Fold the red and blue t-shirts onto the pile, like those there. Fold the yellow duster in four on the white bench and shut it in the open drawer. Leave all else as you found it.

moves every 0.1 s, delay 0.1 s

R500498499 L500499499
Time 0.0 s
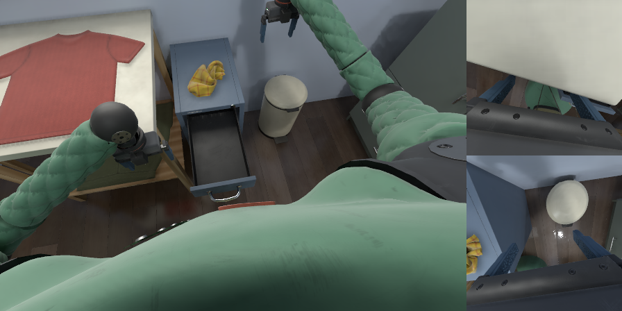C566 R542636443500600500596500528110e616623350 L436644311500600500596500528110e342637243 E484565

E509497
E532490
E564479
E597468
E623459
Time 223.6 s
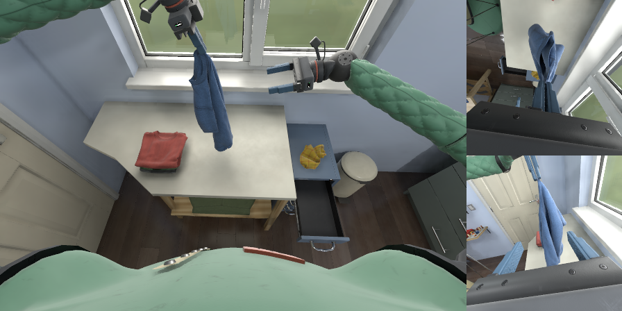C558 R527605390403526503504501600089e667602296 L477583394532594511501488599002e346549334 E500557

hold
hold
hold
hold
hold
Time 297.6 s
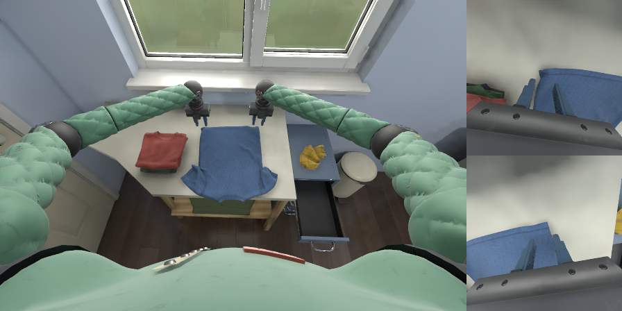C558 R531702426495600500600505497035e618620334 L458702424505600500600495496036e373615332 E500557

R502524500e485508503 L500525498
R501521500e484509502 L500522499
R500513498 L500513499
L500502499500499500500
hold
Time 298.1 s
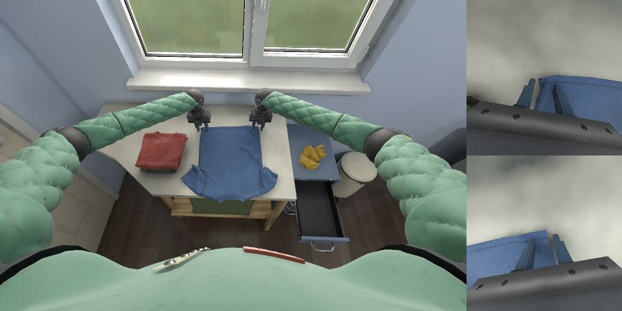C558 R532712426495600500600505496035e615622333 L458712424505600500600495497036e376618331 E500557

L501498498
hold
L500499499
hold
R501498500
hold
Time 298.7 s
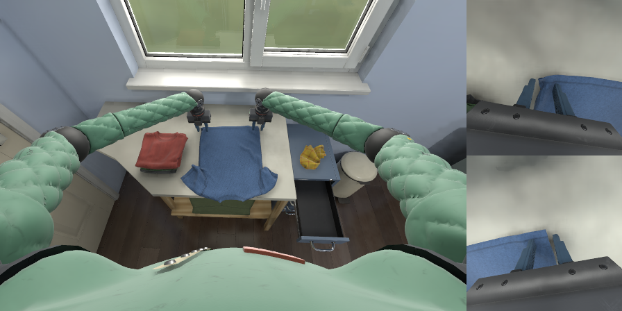C558 R532711426495600500600505497035e615622333 L458711424505600500600495497036e376618331 E500557

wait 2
R500499499 L500499499
R500501499 L500500499
R500502499 L501501499
R500502499 L501501499
R500501499 L500501499
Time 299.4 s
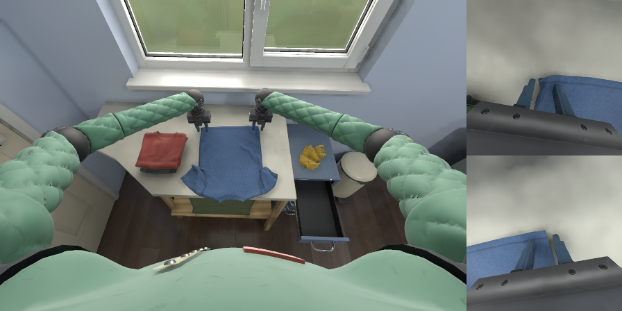C558 R532712426495600500600505497035e615622333 L458712424505600500600495497036e377619331 E500557

R500501499 L500501499
R499502499500500500494 L501500499500500500493
R498502499 L502499499
R497503499500500500488 L503499499500500500486
R498502499 L503499499
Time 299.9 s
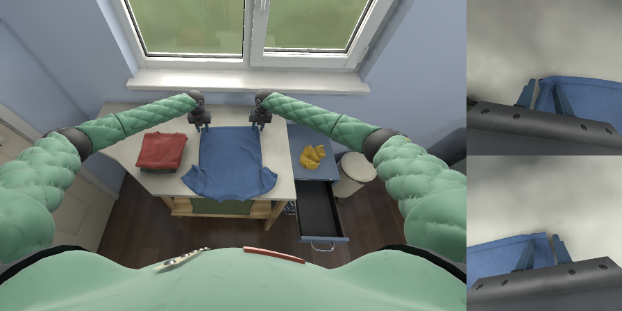C558 R531713427495600500600505497029e614623333 L459713424505600500600495497029e377619332 E500557

R498502498500500500490 L503500499500500500492
R497502499500500500490 L503500499
R497502499500500499494 L503501499500500500493
R495502498500500499494 L505501499500500500493
R496502498 L504501498
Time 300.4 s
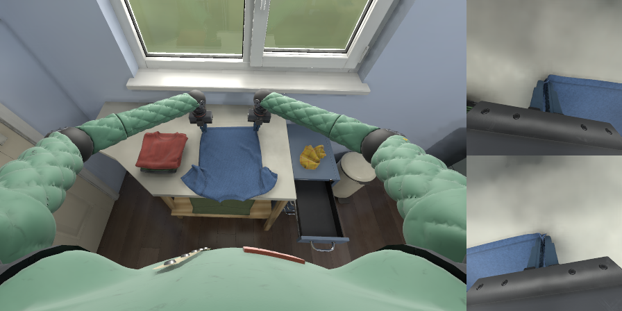C558 R530713427495600500600505497005e613623334 L460713425506600500600494497006e378620333 E500557

hold
hold
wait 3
R500497501 L500496501
R501493505 L501493506500501501500
R506494515499502501495 L505493520501502501500
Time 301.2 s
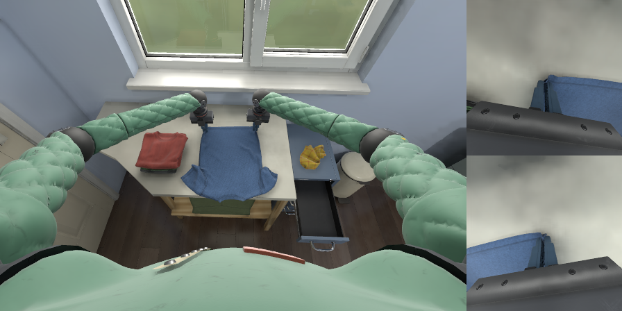C558 R529712427495600500600505497004e612623334 L462712425506600499600494497005e379620333 E500557

R511497524500503501500 L509496532501503500500
R513499524500503500500 L510497533500504499500
R511499520500503500500 L509498526500503498500
R506498511 L505499515501502494500
R502499502 L500499503501501491500
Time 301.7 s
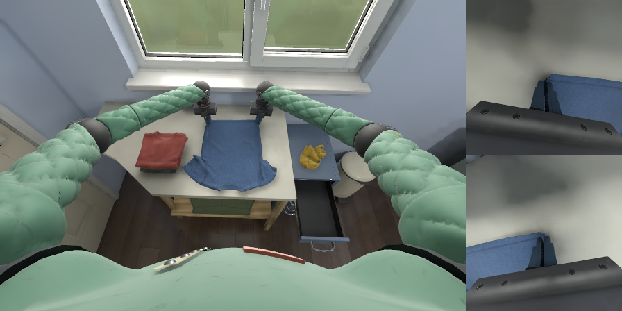C558 R533712438494600499600506492003e607621337 L465711439507600499599493492004e391618339 E500557

L498499498500500491500
R499499499 L499499498500500492500
hold
hold
R501499499 L501499500
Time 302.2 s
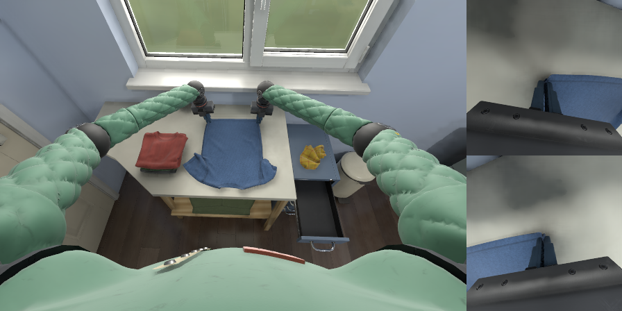C558 R534712439494600500600506492003e607621338 L466712440520598499597480491004e389621337 E500557

hold
hold
hold
L499498498e510499506
R499498498 Le511499506
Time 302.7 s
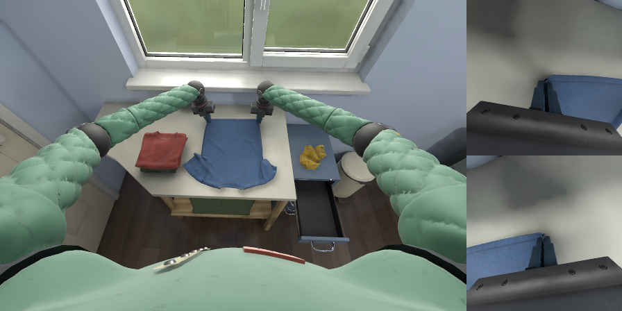C558 R534712439494600500599506492003e607621337 L466712440520598499598480491004e389621337 E500557

hold
R500498499 L501498498
hold
hold
hold
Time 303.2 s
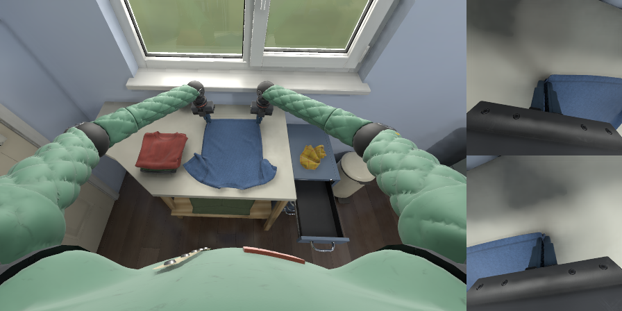C558 R534712439494600500599506492003e607621337 L465712440520598499598480491004e389620337 E500557

L495494500500499497516
L489489500500499496524
L482477495
L481466488500500502508
L490462478500500505500e480485499
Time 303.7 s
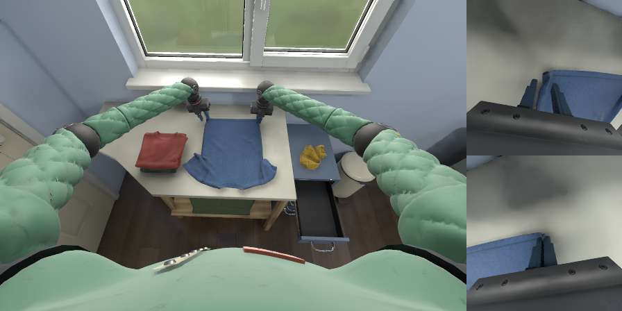C558 R534712438494600500599506492003e607621337 L460705438523597499597477492033e383619335 E500557

L501462469500500506503e482486499
L507469468500500505500e488491498
L509476472500500504500e494495499
L506486483e501498502
L503495494
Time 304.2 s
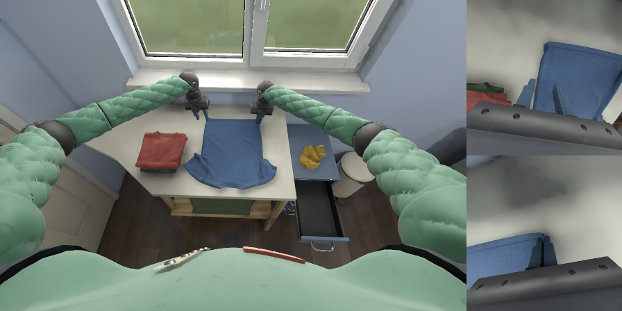C558 R534712439494600500599506492003e607621338 L461689425514599501599486492036e369612331 E500557

hold
hold
hold
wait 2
L501498499
hold
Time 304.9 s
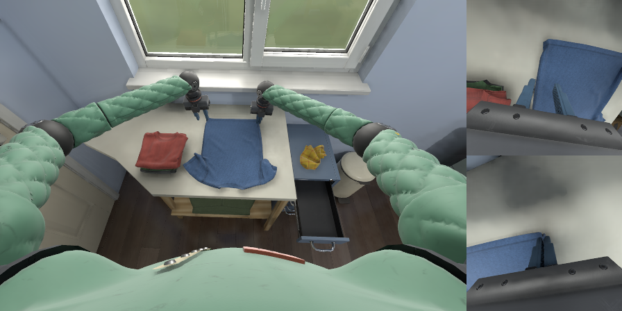C558 R534712439494600500599506492003e607621338 L461688424514599500599486492036e369611331 E500557

hold
hold
L509496490
L519493479500500501500
L527492470500499502500
L534492464
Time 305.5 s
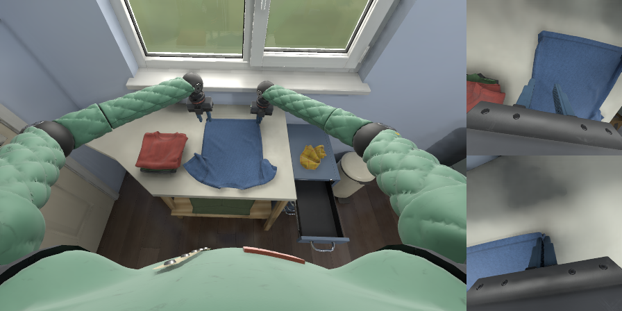C558 R534712439494600500600506492003e607621337 L469686416513599500599487493036e369613330 E500557

L537493463499499502500
L538494463499499502500e517507507
L538495466
L537496467500499501500
L539497468500499502500
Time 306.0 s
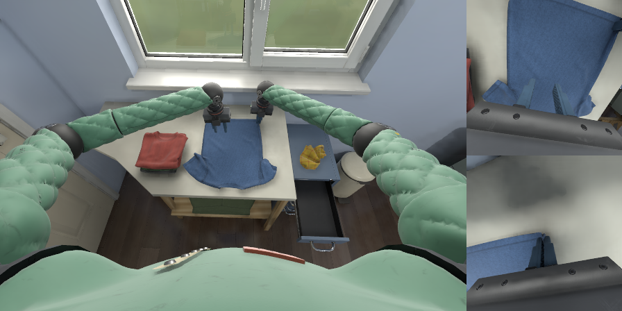C558 R534712439494600500599506492003e607621338 L487684399511599500599489494036e373616332 E500557

L538497469499499502500
L539498471499499502500
L539499473500499502500e531509510
L539500474500500502500e533508511
L539501475500500503500e536509510
